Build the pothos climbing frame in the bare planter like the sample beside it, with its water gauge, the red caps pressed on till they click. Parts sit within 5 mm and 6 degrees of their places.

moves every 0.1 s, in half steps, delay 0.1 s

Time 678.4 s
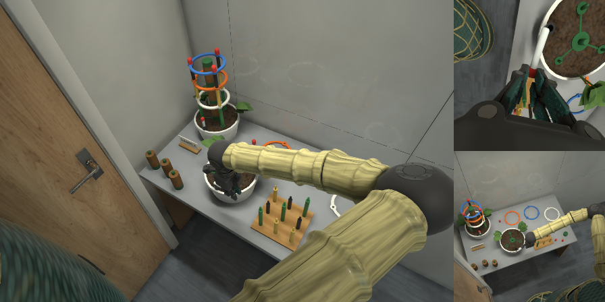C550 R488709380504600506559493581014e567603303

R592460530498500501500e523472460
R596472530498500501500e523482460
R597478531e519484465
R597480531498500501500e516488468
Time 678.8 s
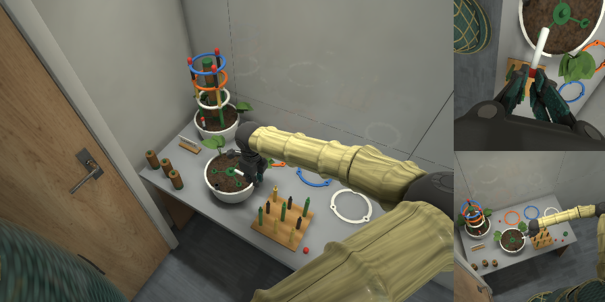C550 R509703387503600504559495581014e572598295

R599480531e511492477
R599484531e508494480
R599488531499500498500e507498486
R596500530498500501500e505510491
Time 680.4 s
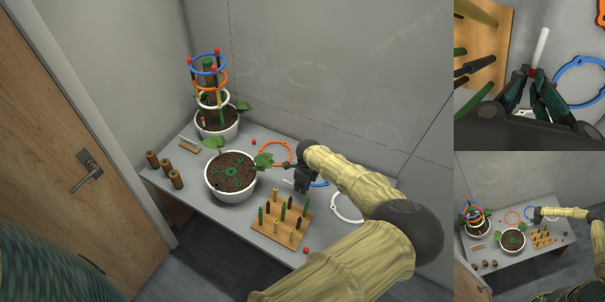C550 R552751400499600499559501581014e565627301

R496546497e486528509
R497522499e494514505
Re498506501
hold
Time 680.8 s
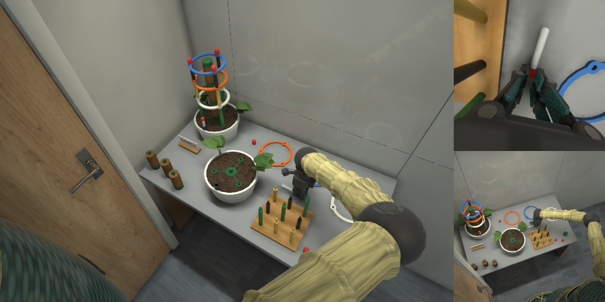C550 R551758400499600500559501581014e563631302

hold
R500500500500500500518
hold
hold
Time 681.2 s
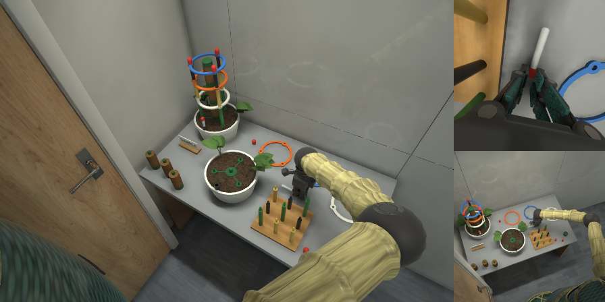C550 R552758400499600500559501581030e563631302

hold
R498496501
R498476501502500504500
R498456501506500508500
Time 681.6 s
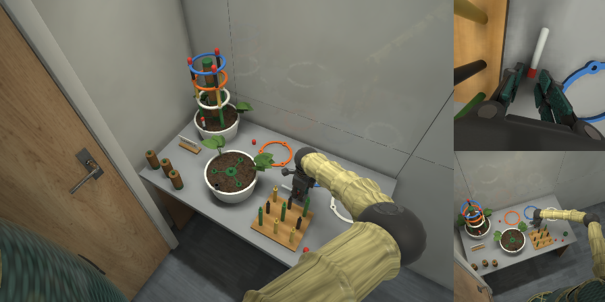C550 R551756400498600500559501581032e564630301

R497456499512500516500
R496464500516500525500e530506442
R496468502521500530500
R496470502522500532500
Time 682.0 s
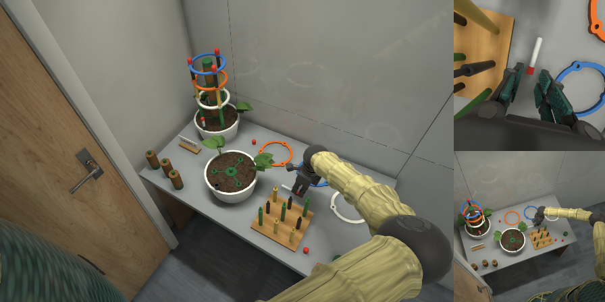C550 R551747400482598512559501581032e570629290

R495468503522500532500
R493466503523500529500
R493468503523500529500
R492472506522500532500e505542449
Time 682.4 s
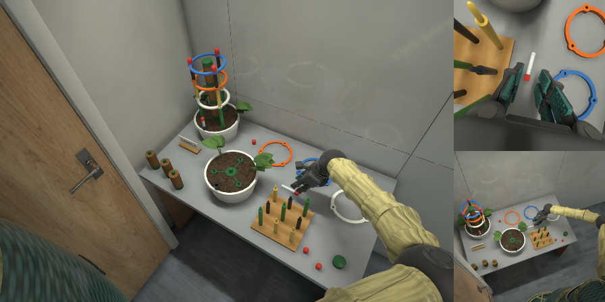C550 R550740401461588527559501581032e574633279

R491488509522500532500e496556458
R485508510523500529500e488560470
R488522508517500521500e483558484
R495528503511500515500e483548492
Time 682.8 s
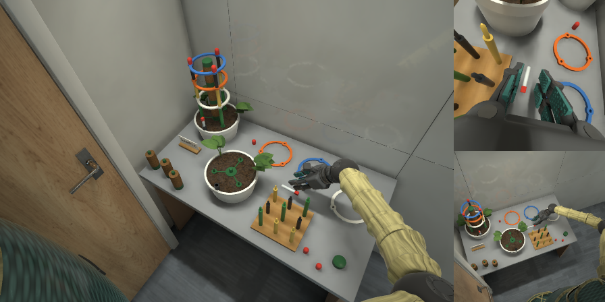C550 R548740403445573539558501581032e572645272

R497520499e490526498
hold
hold
hold
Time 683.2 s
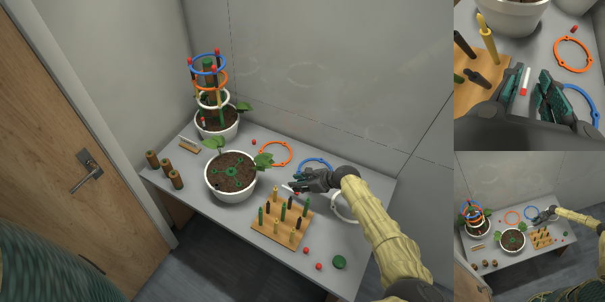C550 R548742403442571541559501581032e571648272

R498500501
hold
R496500502
hold
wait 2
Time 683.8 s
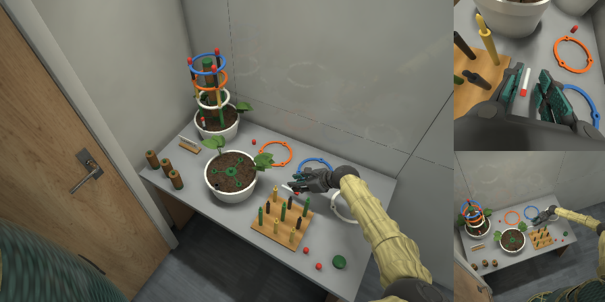C550 R547743403442571541559501581032e571649272

R499518498
R501536497501500502500
R499544498
R502542499
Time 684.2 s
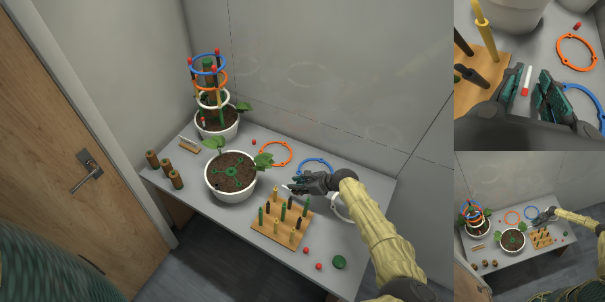C550 R547749403442570541558501581032e568652273

R498532501
R498522501
R500512500
hold
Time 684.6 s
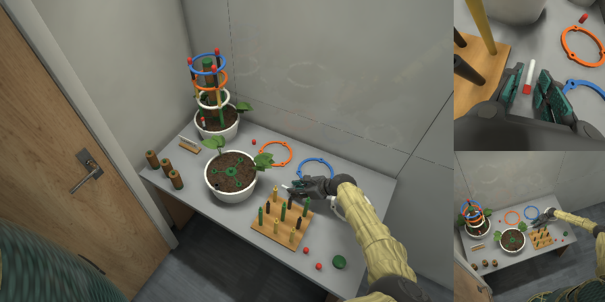C550 R547755403442570541559501581032e566655275

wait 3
R500498500
hold
R500498500
hold
hold
R498500501500500500476
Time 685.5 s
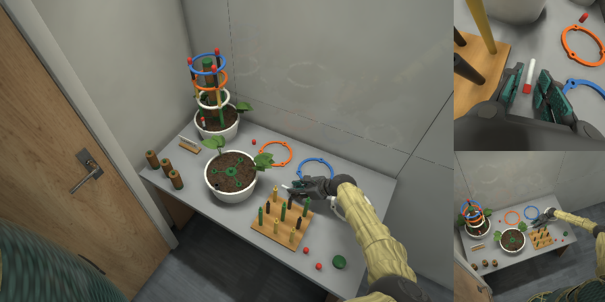C550 R548754403442570541559501581032e567655275

hold
hold
R500498500
R499480498498500496500e508490494
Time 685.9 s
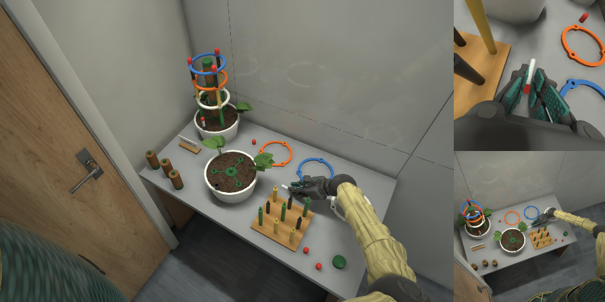C550 R548755403442570541559501581014e566655275

R499450498494500492500e523460492
R502420499489500485500e535428494
R502402499483498479500e537406504
R500394500482498475500e535392512
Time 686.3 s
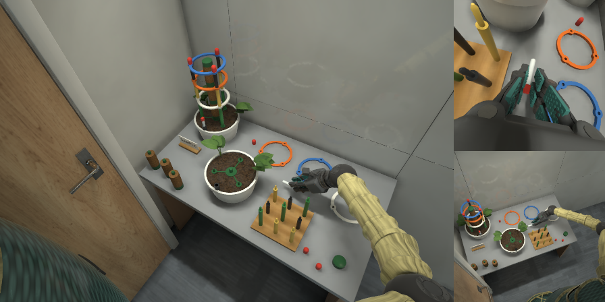C550 R548739403450579536559500581014e573641274

R500390500482498475500e527394516
R502388499482500475500e521398517
R502388499481500474500e513404523
R500392500479498475500e505412529
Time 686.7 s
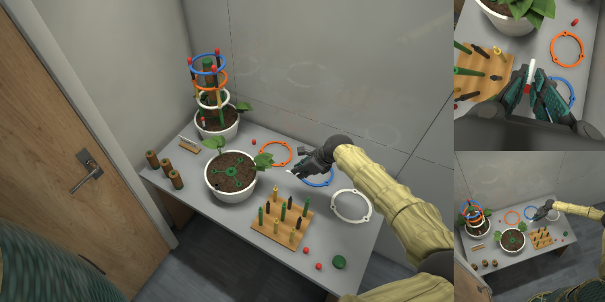C550 R548715402466591525559500581014e578619277

R494392501480498476500e500414529
R479400501482500475500e495420536
R457412503482500475500e487428544
R434434505482498475500
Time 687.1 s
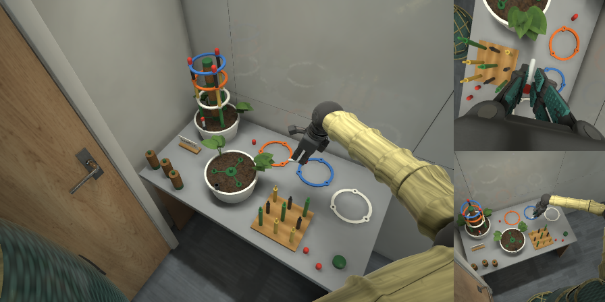C550 R544693402484598512558500581014e577601283

R411458509482498475500e467452575
R396482510480500476500e456464589
R392498509482500475500e448470596
R391510508482500475500e438478603
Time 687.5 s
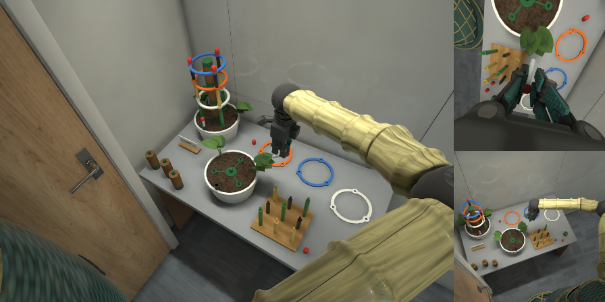C550 R523688404502600498558500582014e569592301

R391514508482500475500e430484604
R393516509482500475500e420492607
R391518508481500474500e409494607
R391518508481500474500e401500604
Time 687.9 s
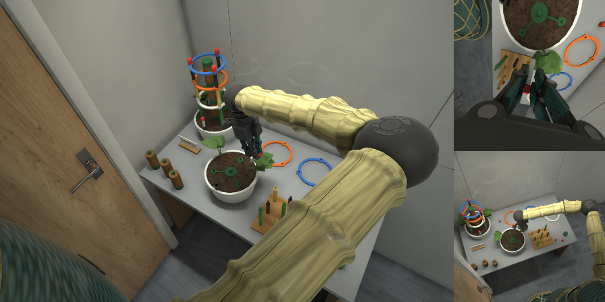C550 R499692405521596484558501582014e551590324

R392516509482498475500e396508598
R393518507482500475500e389514593
R394518506484500475500e382518587
R396520505484500475500e379520577
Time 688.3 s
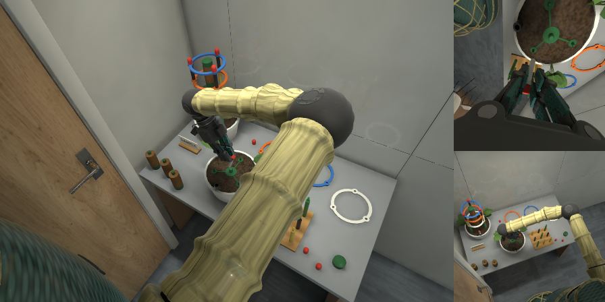C550 R475696407539587472558501582014e527592345

R398530500484500475500e376534570
R421542491484498476500e388530558
R461556479486498480500e409518541
R494556474489500485500e444518522
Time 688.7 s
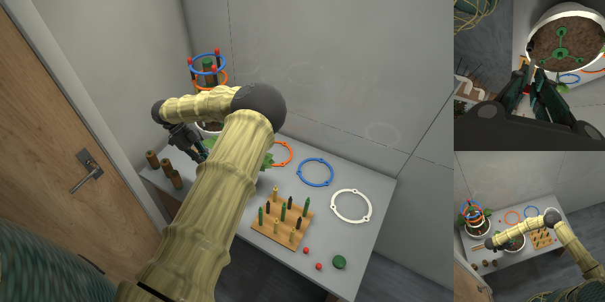C550 R458705405554575462557501582014e502598357

R516544477494500492500e483518506
R519526484498500496500e505512497
R510510493
hold
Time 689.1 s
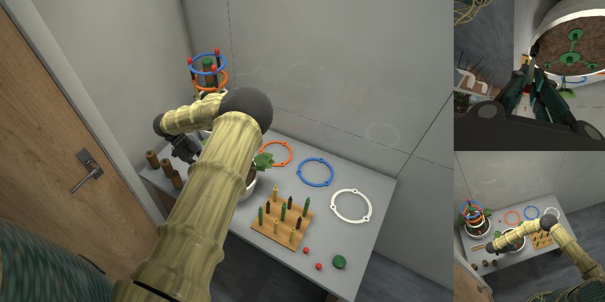C550 R461712401557571460557501582014e500601358

hold
hold
R504502500498500501500
R504506500497500504500
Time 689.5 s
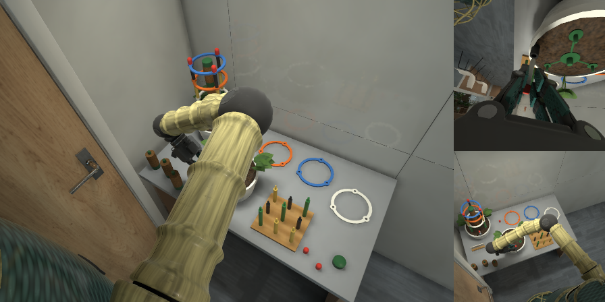C550 R461712402557571459557501582014e500601358

R502510499
R500512500
R500516500
R500520500
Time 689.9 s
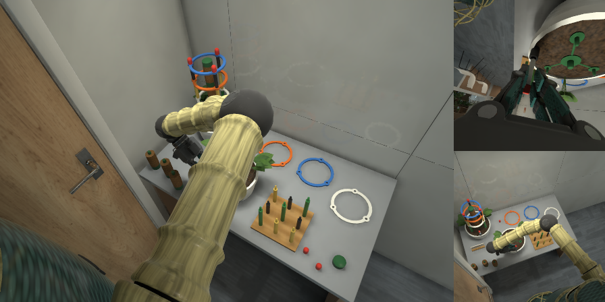C550 R462715402556572459557502582014e500603358

R499514498
hold
hold
R500510500
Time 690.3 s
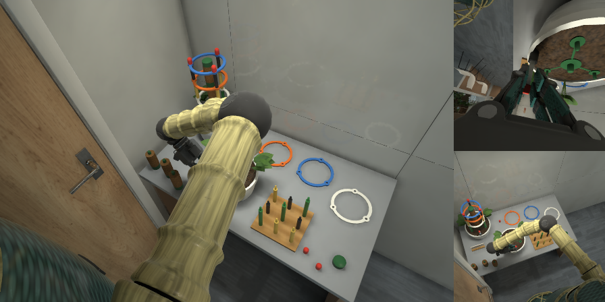C550 R462717401556572459557502582014e500604358

R500520500e496522502
R500524500e499522498
R500520500
R498512501500500500500
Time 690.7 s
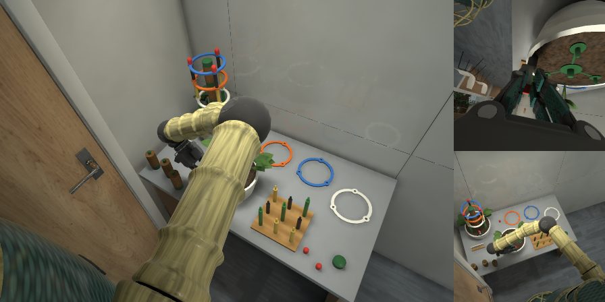C550 R462721402556572458557503582014e499608358

hold
hold
hold
R500500500500500500540
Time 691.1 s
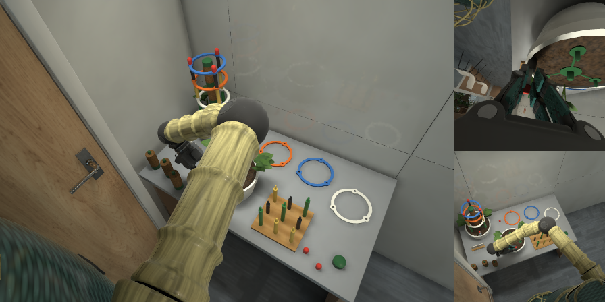C550 R462722402556572458557503582014e499608358

R499500498500500500540
R499500498500500500540
R500498500500500500532
hold
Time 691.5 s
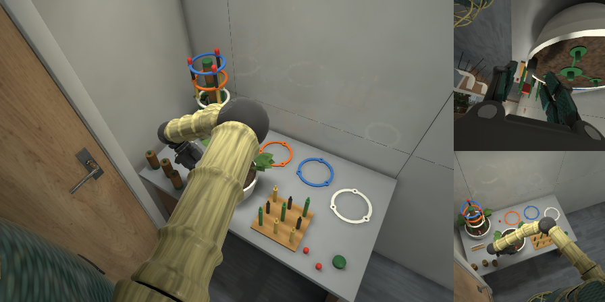C550 R462722401556571458557503582062e499608358

hold
R492492506500502500500
R478476515503508501500
R471466518509516500500
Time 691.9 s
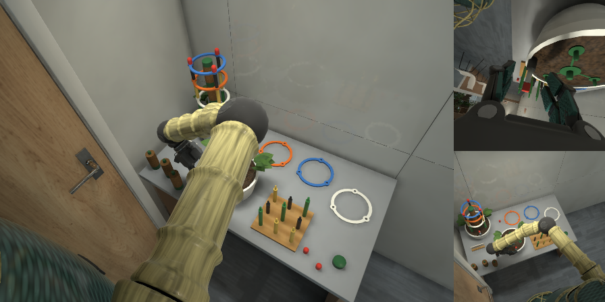C550 R459719403555572458559502580062e497607359

R475472516513524500500e507492497
R476478514516532501500
R477482513519534502500
R474482515519534502500
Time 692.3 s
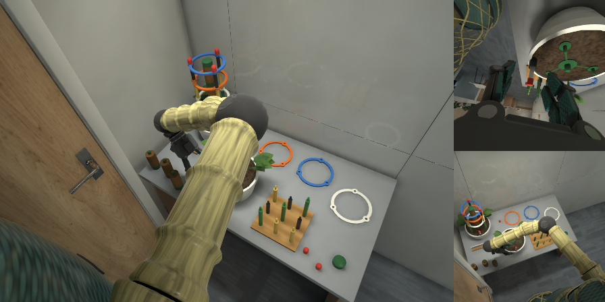C550 R454714407545578456576494565062e499605359

R471484514518534500500e508496498
R469486515518534500500e508502498
R471490514517532503500
R469492515517532503500
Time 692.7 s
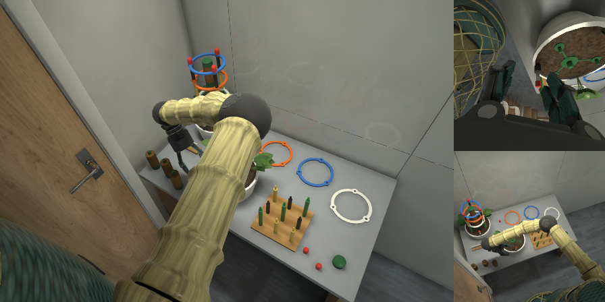C550 R447711410533584456590487542062e500604358

R468494511519534502500
R466496512519534502500e508498498
R466498512517532503500e511502495
R465502510517532503500e509500496
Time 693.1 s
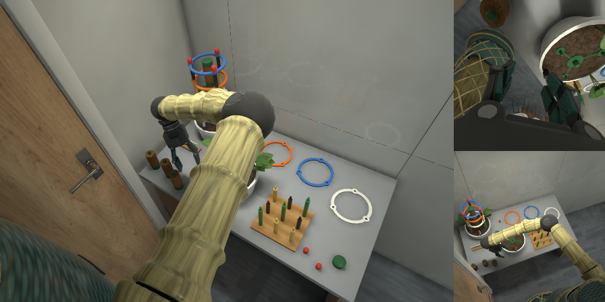C550 R440710413521590461597484516062e502604358

R467504509518534500500e509498496
R465506510518534500500e509502496
R468504511519532502500
R467506509519532502500
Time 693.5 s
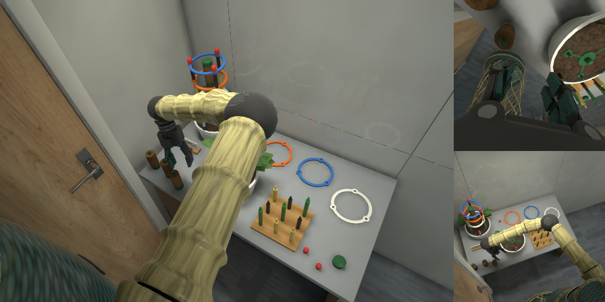C550 R432711415511595470598484488062e503603357

R467508509519534502500
R467510509517534503500e505500497
R469512508517532503500e507504497
R471514509519532502500e504500498
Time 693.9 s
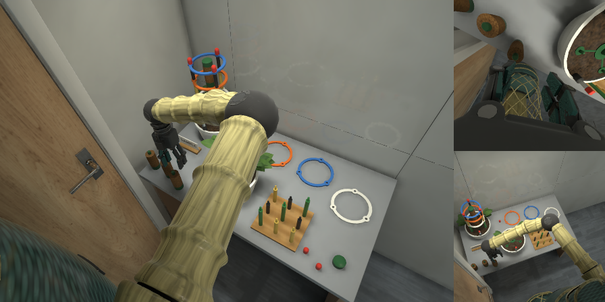C550 R425713417504598481592489462062e504603357

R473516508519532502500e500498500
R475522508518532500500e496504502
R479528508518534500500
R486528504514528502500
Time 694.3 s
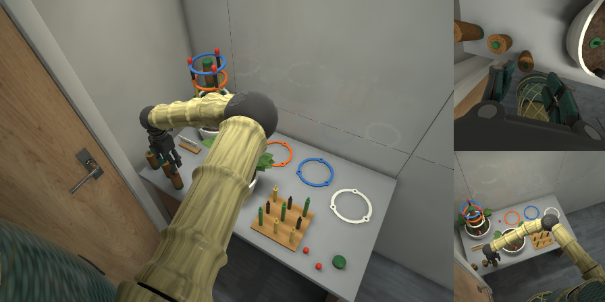C550 R419719419500600494579496438062e503603357

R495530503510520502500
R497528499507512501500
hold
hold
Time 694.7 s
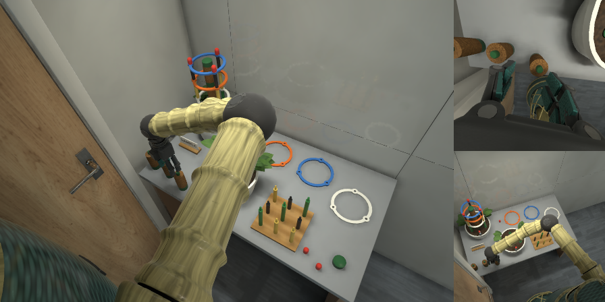C550 R418723419499600499572500430062e502604357

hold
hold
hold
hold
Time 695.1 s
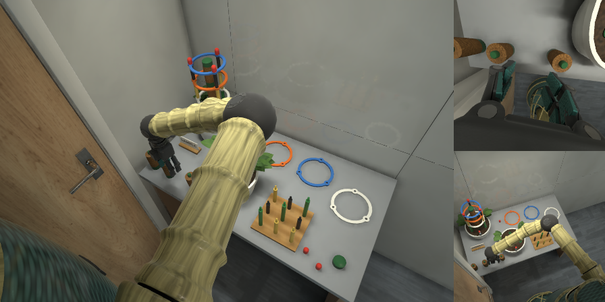C550 R419723419499600499572500431062e502604357

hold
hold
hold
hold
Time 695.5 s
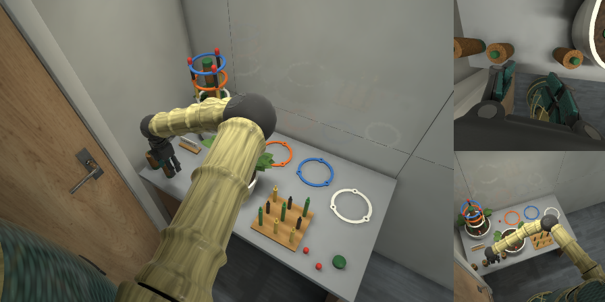C550 R419723419499600499572500431062e502604357

R525494492500510500500e524498491
R551486482500522500500e547488482
R568482479500530500500e560474473
R573484476500532500500
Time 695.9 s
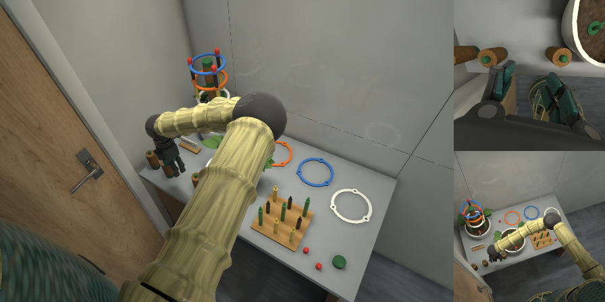C550 R428721416499600500561500421062e511601354

R568490479500530500500
R556502482498526501500e546494476
R535516490498516501500e528510484
R514528496500508500500e506516499
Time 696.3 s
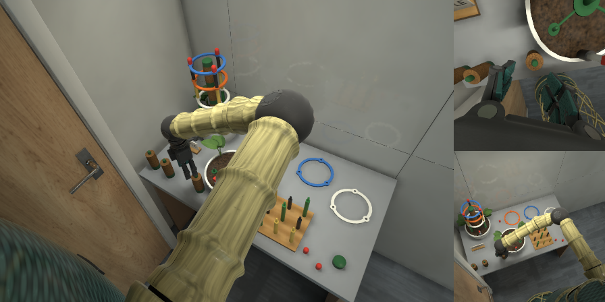C550 R440721412498600499545500411062e520599349

R502518499e498512501
hold
hold
hold
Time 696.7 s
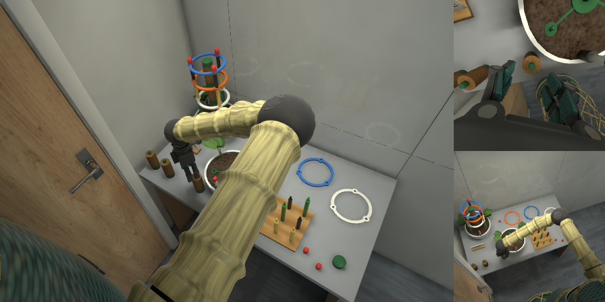C550 R440724412499600500544500410062e520601349

hold
hold
R497524499
R497550499
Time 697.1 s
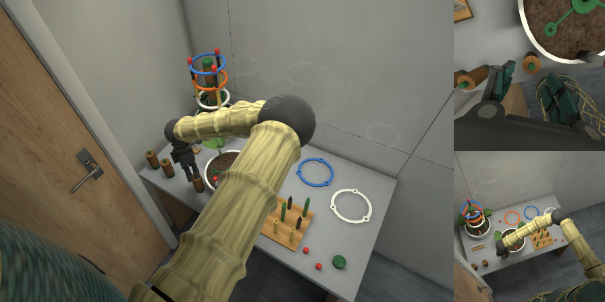C550 R440726412499600500544500410062e520602349

R497560499e484542508
R499558498e488544503
R500546500e488534503
R499534498e492524502
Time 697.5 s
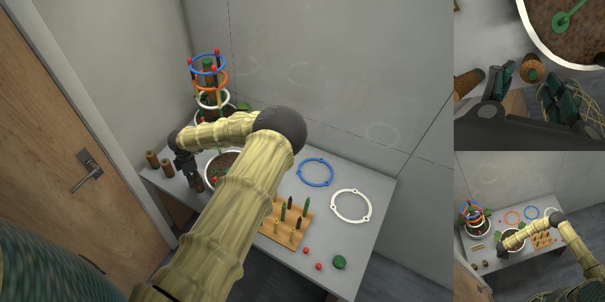C550 R440738412499600499544500410062e517610350

R497518499
R500504500
hold
hold
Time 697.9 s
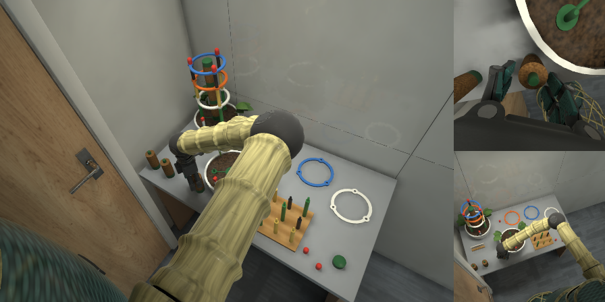C550 R440740412499600500544500410062e516612350

R500498500500500500471
hold
hold
hold
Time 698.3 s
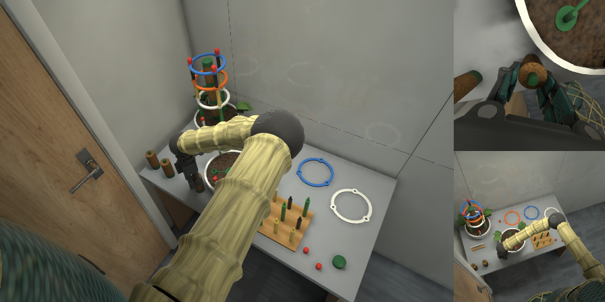C550 R440740412499600500544500410043e516612350

R497496499
R498472501
R500442500e514458496
R500416500e521444492
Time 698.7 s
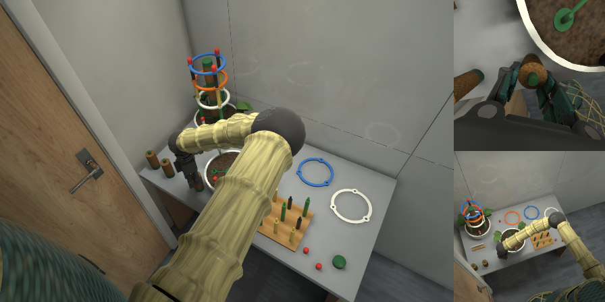C550 R440734412499600500544500410042e518607350

R500404500e519440493
R502400499
R503396501e517436490
R509402500e520446486
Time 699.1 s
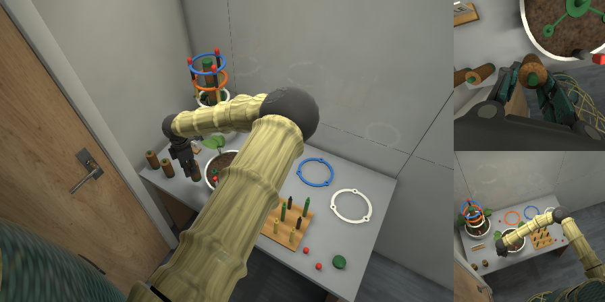C550 R440712412499600500544501410042e522593348

R521410501e527444478
R543426506e535452472
R562446508e541470470
R579474509e546490467
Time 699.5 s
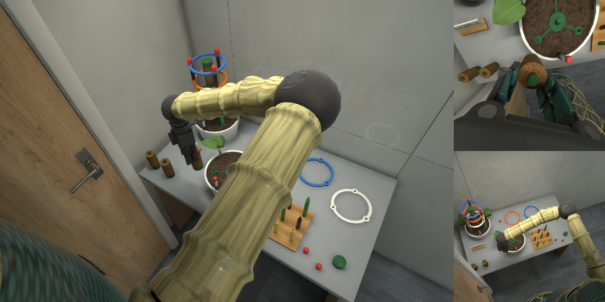C550 R449695413499600500544501410042e530582342

R590500508e546504467
R596518510e544514468
R591530510e539516470
R574540507e528526480
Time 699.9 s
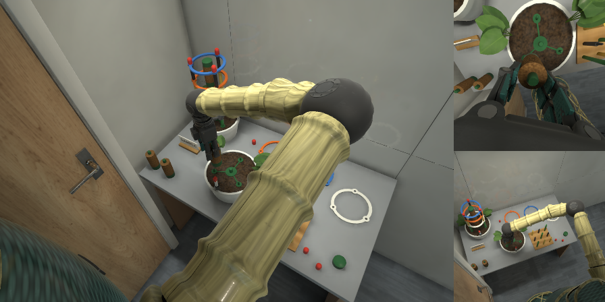C550 R469699415498600499544500410042e540585335

R552546506e515530490
R525546501e503528501
R509538500e499522503
R500520500
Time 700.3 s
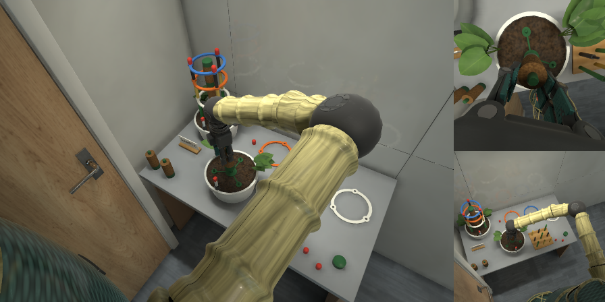C550 R477708416499600500544500410042e542591334

R498506501500500500500
R500498500
hold
hold
